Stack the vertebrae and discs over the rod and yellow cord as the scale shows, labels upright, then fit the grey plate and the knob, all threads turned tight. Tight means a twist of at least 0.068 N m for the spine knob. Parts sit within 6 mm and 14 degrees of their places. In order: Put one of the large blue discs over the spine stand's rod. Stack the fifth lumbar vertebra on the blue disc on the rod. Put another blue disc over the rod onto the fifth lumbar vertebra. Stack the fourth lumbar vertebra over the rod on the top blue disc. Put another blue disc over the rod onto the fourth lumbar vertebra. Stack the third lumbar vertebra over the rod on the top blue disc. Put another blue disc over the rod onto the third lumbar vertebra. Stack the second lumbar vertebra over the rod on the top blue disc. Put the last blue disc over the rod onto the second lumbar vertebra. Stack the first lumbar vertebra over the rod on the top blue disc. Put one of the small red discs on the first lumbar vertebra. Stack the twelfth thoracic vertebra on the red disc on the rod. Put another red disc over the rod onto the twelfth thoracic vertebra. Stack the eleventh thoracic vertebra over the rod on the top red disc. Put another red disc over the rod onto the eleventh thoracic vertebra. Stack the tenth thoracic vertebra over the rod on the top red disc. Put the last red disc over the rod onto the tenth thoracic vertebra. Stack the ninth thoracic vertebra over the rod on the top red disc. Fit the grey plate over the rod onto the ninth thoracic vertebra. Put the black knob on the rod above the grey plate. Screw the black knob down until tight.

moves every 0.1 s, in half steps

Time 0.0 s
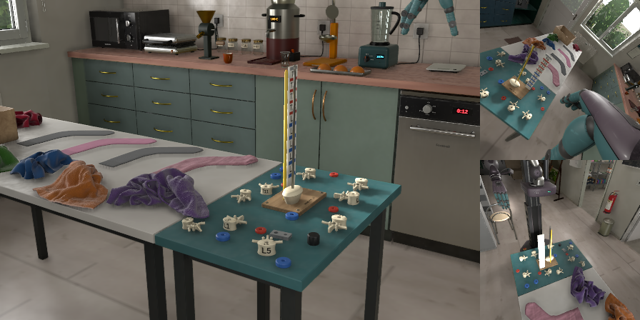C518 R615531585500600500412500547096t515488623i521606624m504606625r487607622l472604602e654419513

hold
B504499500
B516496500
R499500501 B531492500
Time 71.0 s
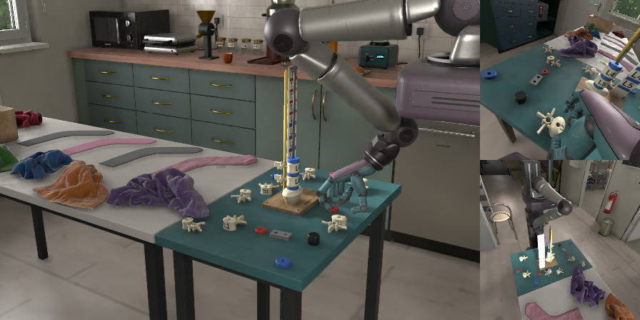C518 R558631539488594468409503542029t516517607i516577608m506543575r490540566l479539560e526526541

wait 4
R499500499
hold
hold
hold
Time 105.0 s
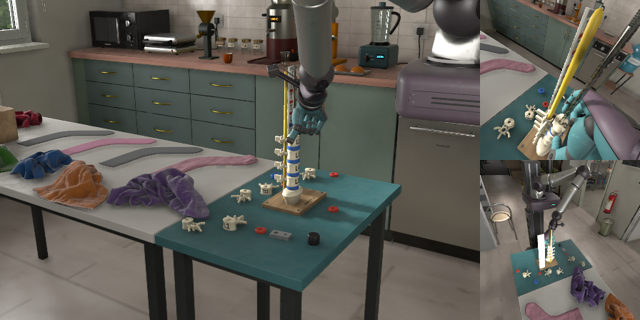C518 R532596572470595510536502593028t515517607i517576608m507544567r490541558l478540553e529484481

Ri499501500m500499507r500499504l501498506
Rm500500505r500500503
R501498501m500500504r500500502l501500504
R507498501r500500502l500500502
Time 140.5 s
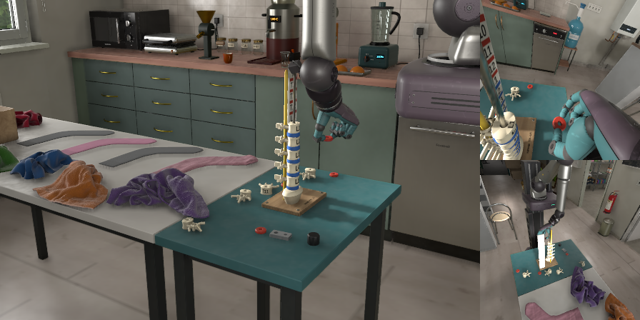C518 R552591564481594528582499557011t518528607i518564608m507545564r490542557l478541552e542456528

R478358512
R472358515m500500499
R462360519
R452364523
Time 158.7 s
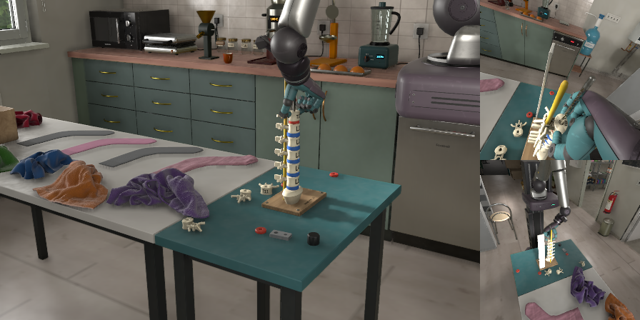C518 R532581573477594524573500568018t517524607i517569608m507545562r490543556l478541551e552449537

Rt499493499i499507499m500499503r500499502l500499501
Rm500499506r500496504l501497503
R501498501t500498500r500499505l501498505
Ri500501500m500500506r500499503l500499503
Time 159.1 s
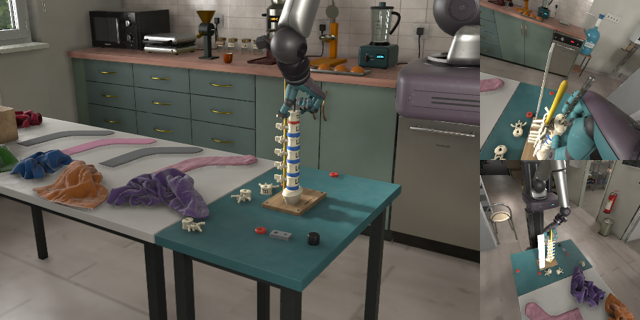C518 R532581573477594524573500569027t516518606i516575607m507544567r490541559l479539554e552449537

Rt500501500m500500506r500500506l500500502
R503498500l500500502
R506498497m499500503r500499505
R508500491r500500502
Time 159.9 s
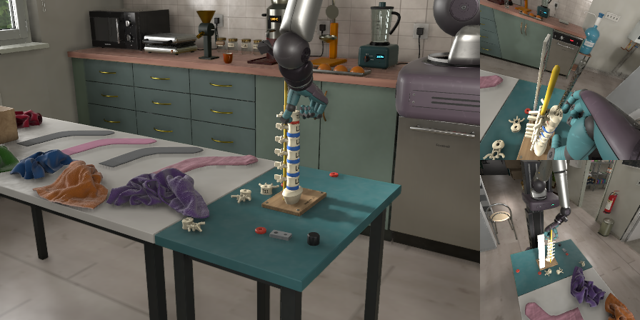C518 R533584567477594524573500569026t516519606i516575607m506544574r490540566l479539559e549452536

R483584417t500501500i500499500m500499500r499500500l500500501
R472594414500498500500t501504499i501496499m500500498r500500498l500500499
R460602414501492501500t500499500i500499500m500500501r500500501l500500501
R453604419501488501500t500503499i500496499m500500499r500500499l500500499
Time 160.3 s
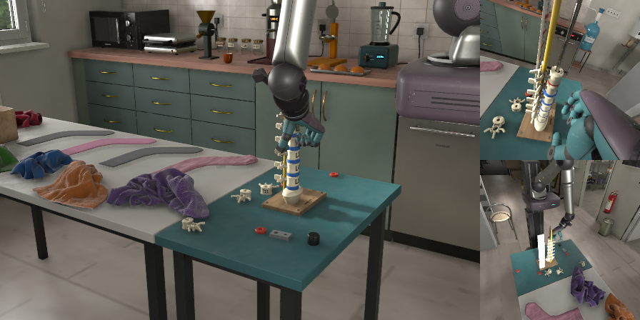C518 R530597555477594524572500569021t516522606i517572607m506544573r490540565l479539559e536465531

R445606422503484503500t500499500i500499500m500500501r500500501l500500501
R438606426501480504500t500499501i499501501m500500501
R435606429500476503500i499503501
R435604435500474503500
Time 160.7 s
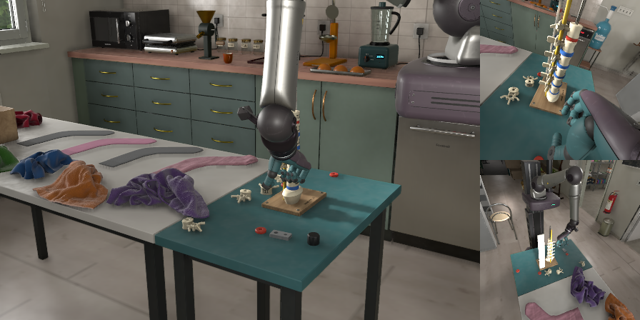C518 R519616541474594523564500576022t516521606i517572607m506544574r490540566l478539559e525484522

R443592444500476500500i500501500
R454572455500478500500
R470548471
R486524483499492501500
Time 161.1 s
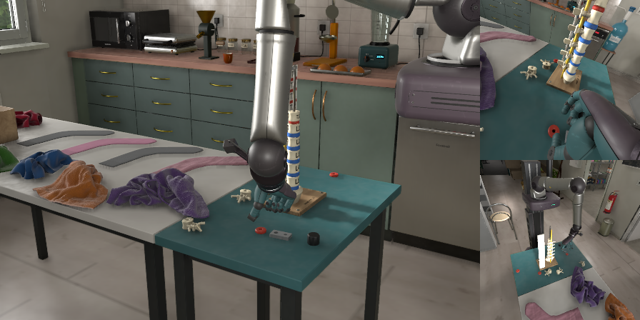C518 R510630533471594519555499584022t516521607i517573607m506544574r490540566l478539560e520497515

R496510496499496501500
hold
hold
hold
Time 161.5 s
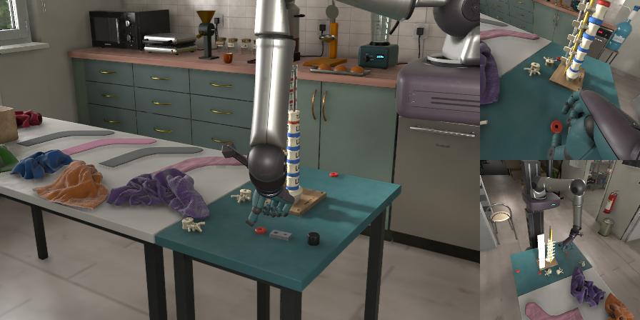C518 R510631532471594518553500585022t516521607i517573607m506544574r490540566l478539560e520498514

R506512506
R509526511
R510540513
R509544511t501505500i501495500
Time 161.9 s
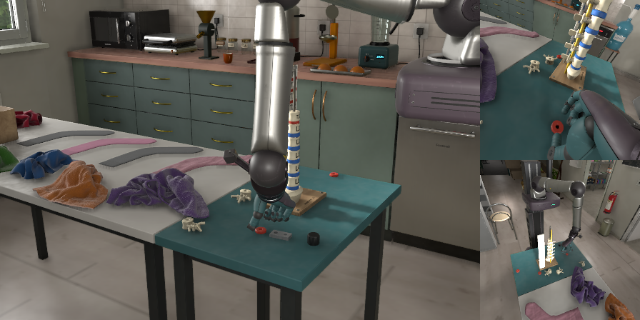C518 R510636533471594518553500585022t516521607i517573607m506544574r490540566l478539560e520502514

R507540507
R504530504
R503518503i500495501
R501508501t500501500
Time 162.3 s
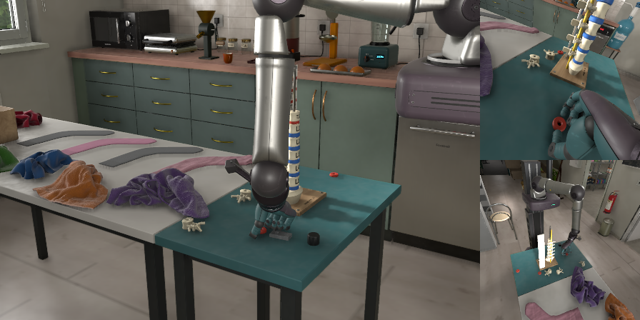C518 R511641534471594518553500585014t517526607i517566608m506544574r490540566l478539560e519507514

Rt500502500i500495500
Rt500503500i501494500
Rt500500499i500499499
Rt500502499i501497498m500500499r500500499l501500499
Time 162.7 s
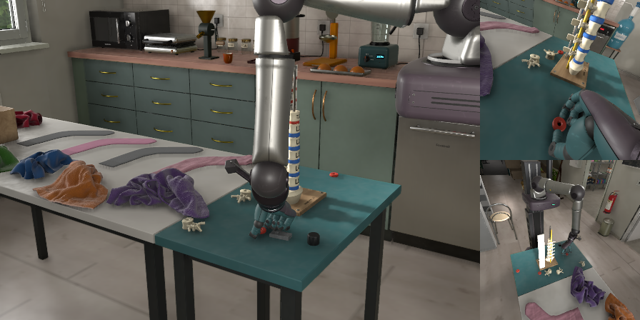C518 R511641534470594518553500585012t517526606i518564608m506544574r490540566l478539560e519507514

Rt500505498i501496497m500500497r500500497l501500497
Rt500503499
Rt500501499i500498499m500500497r500500497
Ri500497499m500500497r500500497l500500498
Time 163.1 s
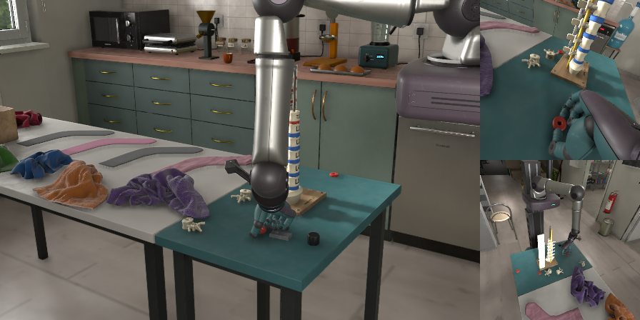C518 R511641534471594518553500585011t518528606i518564608m506544571r490540563l479539557e519507514

Rm500500497l500501498
Rm500500497r500501498
R503496500
R503494500
R503484500
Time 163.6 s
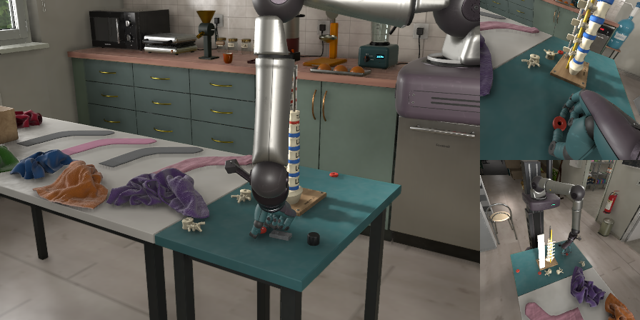C518 R511641534471594518553500585011t518527606i518564608m506544568r490541560l479540555e519507514

R504470501
R510442507
R520408514501500501500
R527380521501502501500
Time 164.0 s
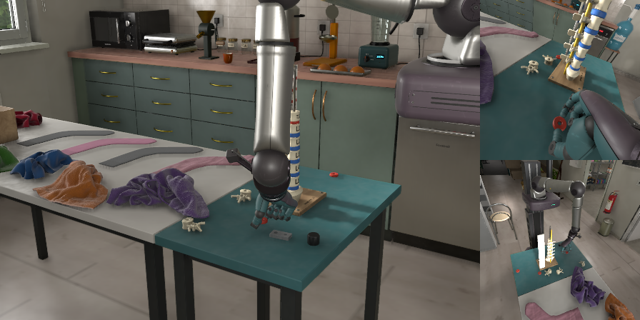C518 R511635534470594518553500585011t518527606i518564608m506544567r490541560l479540555e520499515

R537362528501504501500
R543358533501510501500t500501500m500500499r500501499l500500499
R546356536501514501500i501496498m500501498r500501498l500501498
R546358539501518501500t500502499i501495498
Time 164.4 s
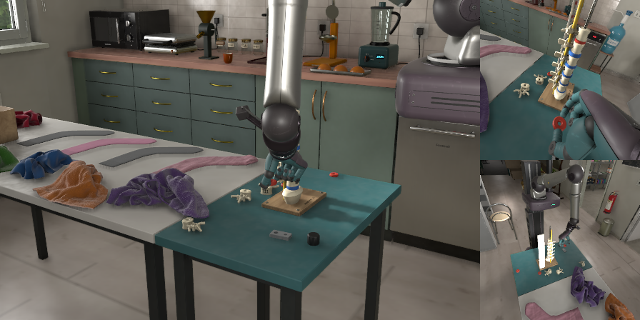C518 R518610540470593520557500582012t518527606i518564608m506544567r490542560l479540554e527477520

R545358543500520500500t500503499m500500497r499501497l500501498
R543360547500522500500t500504498i501494498m500500498l500501498
R542360552499524499500m500500498
R538362556500526497500r500501499
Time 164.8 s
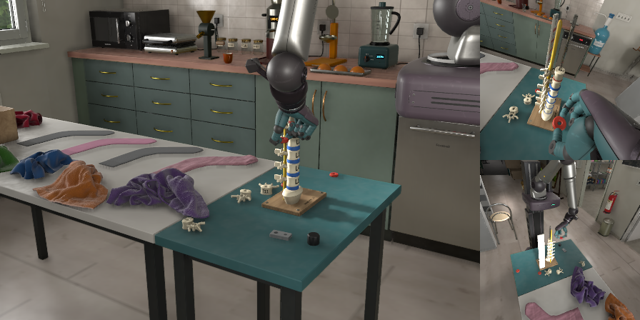C518 R525587547473593524566500575011t518528606i518564608m506544564r490543557l478542551e542456526

R535362559500526497500
R532364565500526497500
R528366572499526499500
R525374577499524499500
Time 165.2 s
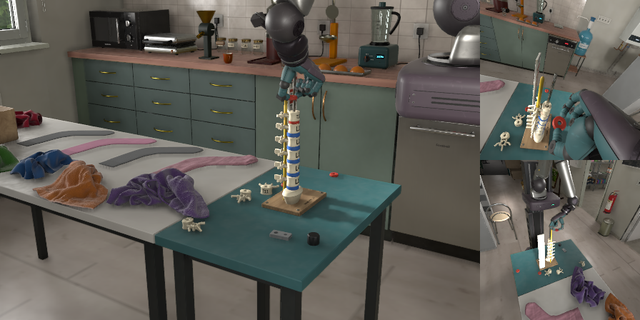C518 R530564558478594527576499565011t518528606i518564608m507545563r490543556l478542551e562440529

R520384580500522500500
R515408573500516500500
R511440561500512500500t499501499i501495498m500501499r500500499
R508472541t499499499i500497498m500500501r500499500
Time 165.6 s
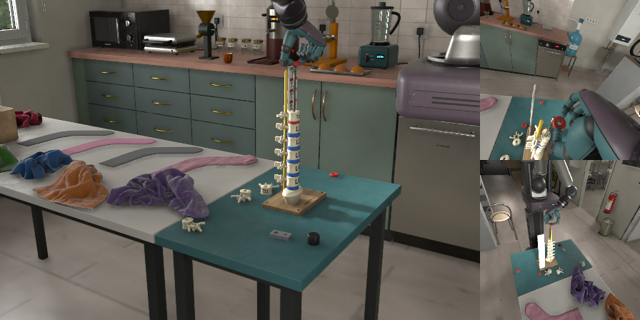C518 R532548570481594529583500556011t518528606i518564608m507545563r490543556l478542551e576433529

R505496524m500500502r500499501l501499501
R503506511m500499503r500499502l501499502
Rr500499502
Rt500502500i500497500r500500502
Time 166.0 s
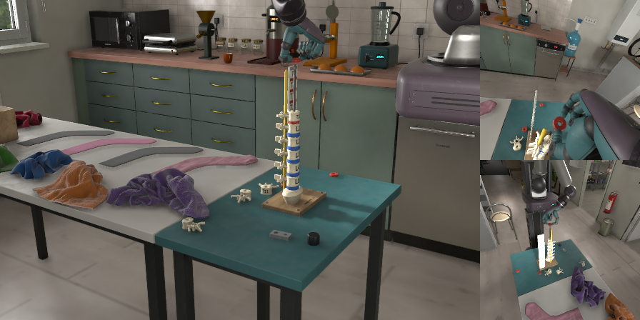C518 R533548573481594529583500555012t517527606i518564607m506544565r490542558l479541552e576433530

hold
R503500500
hold
hold
R501500499
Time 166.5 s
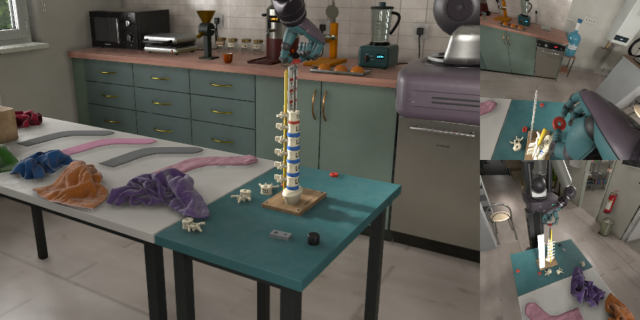C518 R533548573481594529583500555011t517528607i517564608m506544566r490542559l479541553e576433530

R501502499
R501508499
R501514499
R503516500
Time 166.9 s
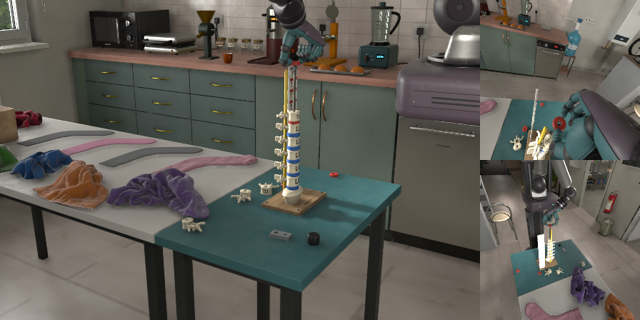C518 R532550573481594529583500555011t517528607i517564608m506544566r490542559l479541553e575434530

R503520500
R504532499
R504548499
R503572500
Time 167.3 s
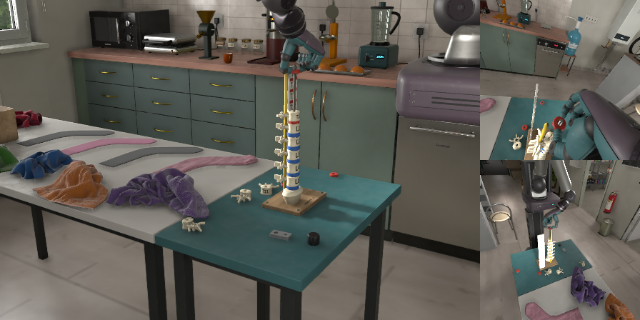C518 R533554573481594529583500555011t517528607i517564608m506544566r490542559l479541553e571436532

R503590500e430546521
R503594500
R503588500
R503568500i501497498m500500501l500500501
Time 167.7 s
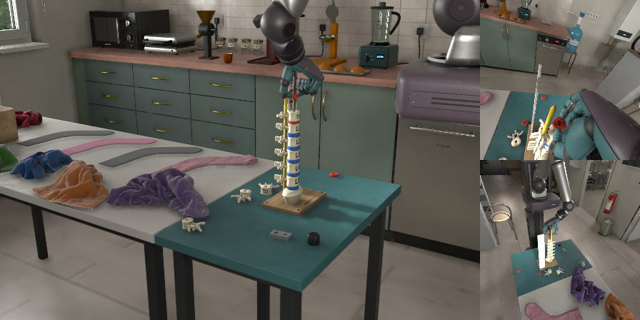C518 R532571573481594529583499555011t517528607i517564608m506544566r490542559l479541553e560443536

R503550500
R503534500
R503522500
R503514500
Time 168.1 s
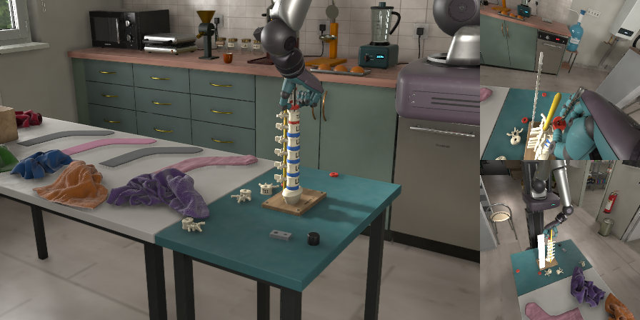C518 R533576573481594529583500555011t517528607i518564608m506544567r490542559l478541554e554448537

R503510500
hold
hold
R501500501
hold
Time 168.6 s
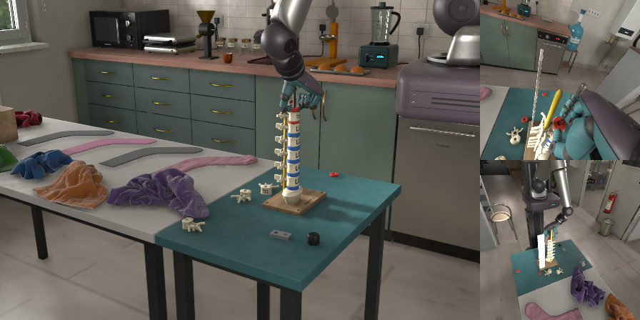C518 R533578572481594529583500555012t518528607i518564608m506544567r490542559l478541554e553449538

hold
Ri500498499
R503498500t501500500i500499500
Rt500498500i500502500
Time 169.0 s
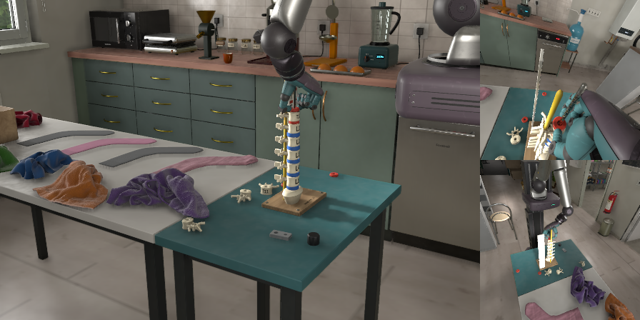C518 R532578573481594529583500555012t518528607i518564608m506544567r490542559l478541554e553449538

Rt500495500i500504500
Rt498492500i499509500m500500502r500499502l500500501
Rt499494500i499507500m500499504r500500502l500500502
Rt499498500m500500505r500500502
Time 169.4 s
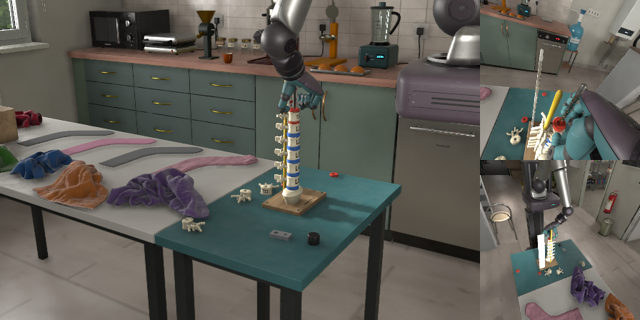C518 R533578573481594529583500555023t517520607i517572608m506544569r490541561l478541555e553449538

Rm500500505r500500502
Rr500500502l500500502
Rm500500502r500500502
R504494496r500500502
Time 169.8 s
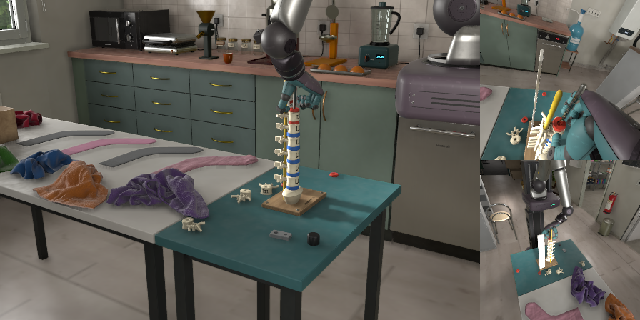C518 R533577573481594529583500555023t516521607i517573608m506544574r490542563l478541557e553449538

R510488490
R517478480r500499501l500499501
R525468468r500499501
R526464464l501499501
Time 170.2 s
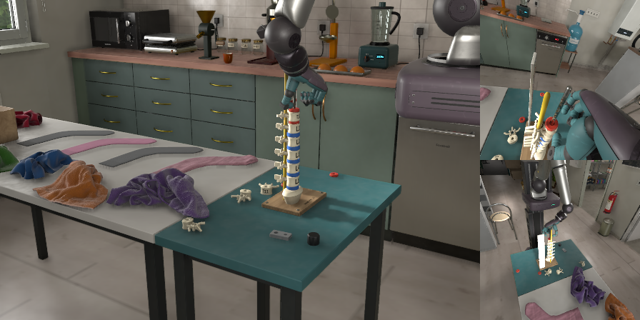C518 R535574569481594529583500555022t516521607i517573608m506544574r490541565l478540558e556446536

R524468467r500499501
R517476477
Rl500499501
hold
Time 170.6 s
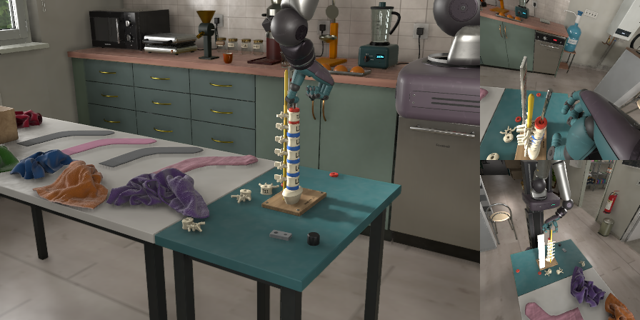C518 R537570565481594529583500555022t516521607i517573608m506544574r490540566l478539559e560443533

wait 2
Rt500500501i499501502
Rt501495508i498507510
Rt502484516i498520516
Rt502473515i499526513
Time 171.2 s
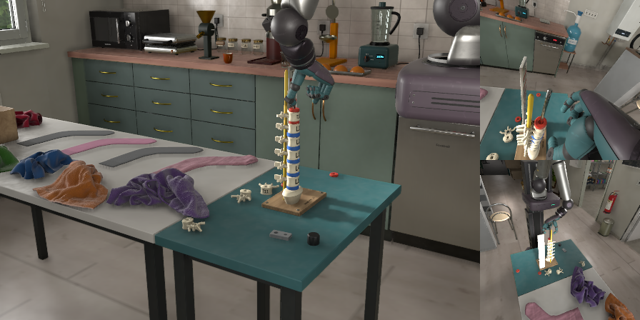C518 R537570565481594529583500555039t518511619i514587622m506544574r490540566l478539560e560442533

Rt499472508i501521506
hold
Rt497492499i501506499
Ri500503499
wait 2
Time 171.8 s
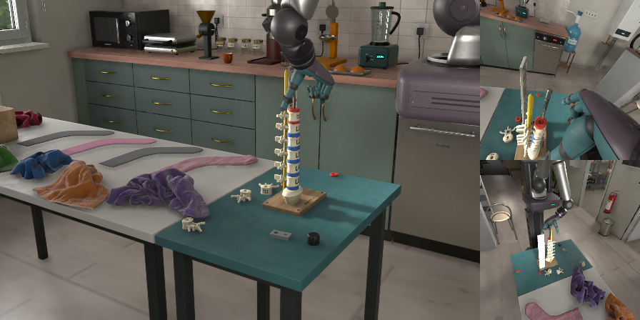C518 R537570565481594529583500555071t515488623i515605624m506544574r490540566l478539560e560442533

hold
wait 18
R507490493t500508502i500492502
R514480486499498501500t500517502i500482502
R518458481499494504500t500516501
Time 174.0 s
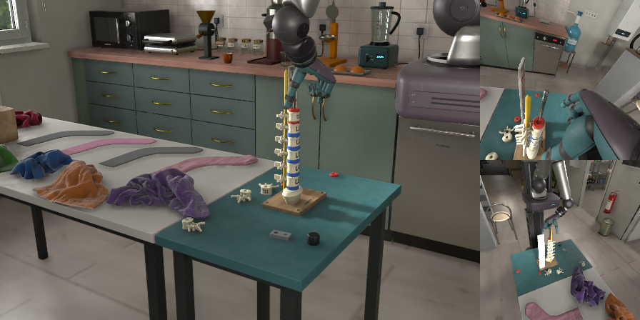C518 R538568564481594529583500556054t515499625i515593626m506544574r490540566l478539560e561441532

R521436484496488507500t500511500i500488500
R517414497494484509500t500509500i500490500
R510400513492480511500t500513500i500489500
R500392528489476511500t500512500i500489500
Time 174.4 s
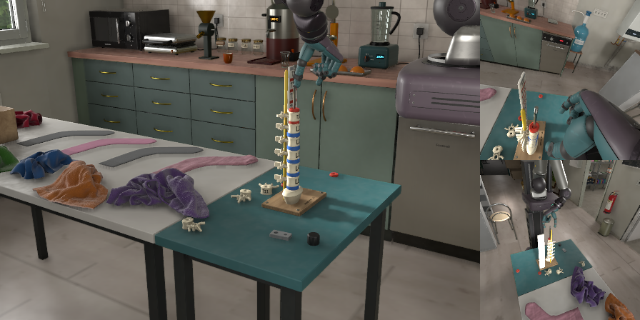C518 R540555563473594523577506563034t515513625i515579626m506544574r490540566l478539560e577432527

R492388543487472513500t500509500i500495500
R484388554486472512500t500502500i500496500
R476392563485472510500t500502500
R467400571482472507500t500501499i500496499
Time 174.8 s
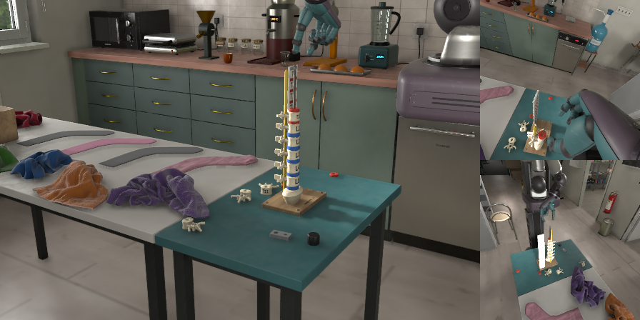C518 R537537572465593511566517573026t515518625i515574626m506544574r490540566l478539560e597426518

R460410578480474506500t500507499i500492499m500500498r500501498l501501498
R453426583480478503500t500501500i499500500m500500501r500500501l501500500
R449444584483480500500r500500501
R447468580484486496500
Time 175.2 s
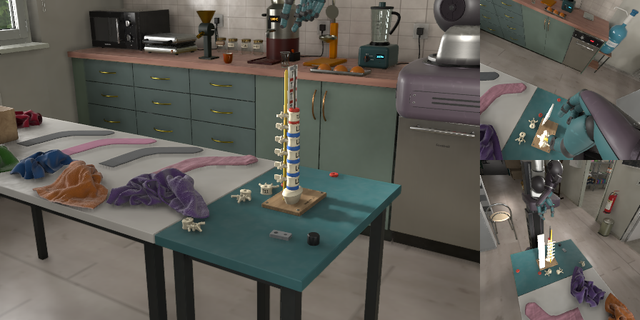C518 R529525584463593496557526578023t515521624i515573625m507544574r490540566l479539559e598426519

R446490576486490495500i500502500
R447516569487496490500
R449540562489502489500
R453566552493508485500
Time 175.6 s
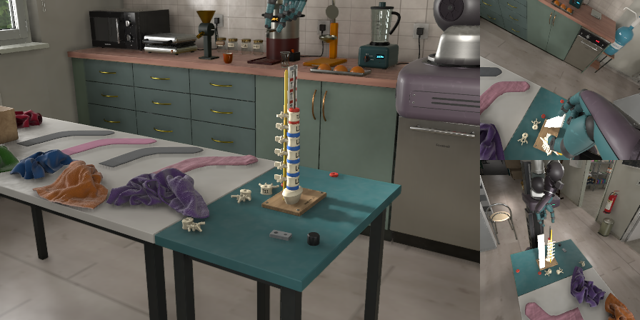C518 R521527594468594489556529578024t515520625i515574625m506544575r490540566l479539560e588430531

R455586543494514483500
R462608533495518482500
R468622525497522480500
R475634515500524480500e395578554
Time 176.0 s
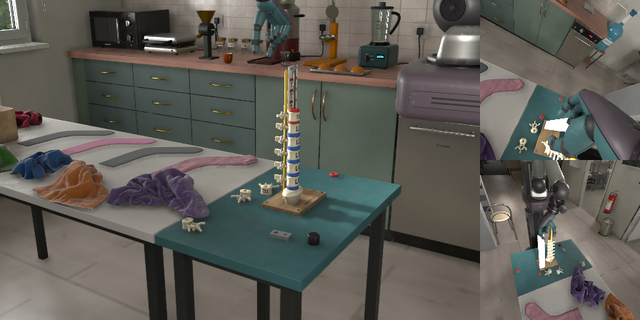C518 R514546601478597488567524570024t515520625i515574625m506544575r490540566l479539560e573440544

R480642506501524479500e393586544
R487646499503526480500e396594538
R491650494503528480500e402604535
R497650492501528482500e407612533
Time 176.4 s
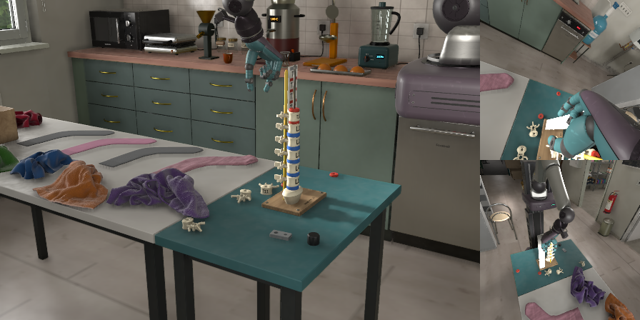C518 R511570601488599491579515559024t515520625i515574625m506544575r490540566l479539560e556454552

R500652489501528482500e420620539
R504650484501528482500e431628542
R507652482501528482500
R511652477501528482500
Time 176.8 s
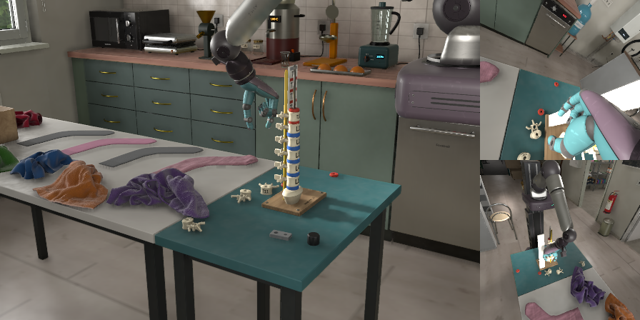C518 R512595599497600492589506546024t515520625i515574625m506544575r490540566l479539560e544475558

R512650476501526482500e458648532
R515644473501526482500
R517636474501524484500
R517610477501520487500e487618510
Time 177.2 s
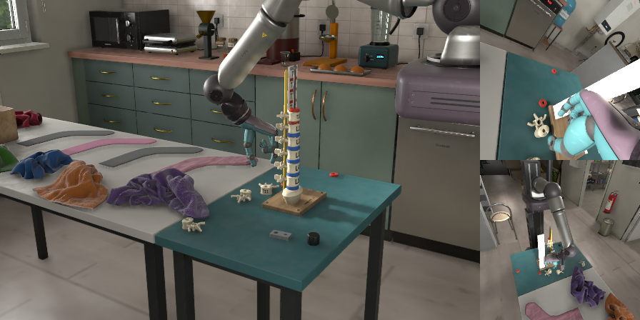C518 R514619595507599493595496532024t515520625i515574625m506544575r490540566l479539560e537499562

R514578483501514493500e495590511
R510542490501508496500e502554510
Re504528510
R501506499
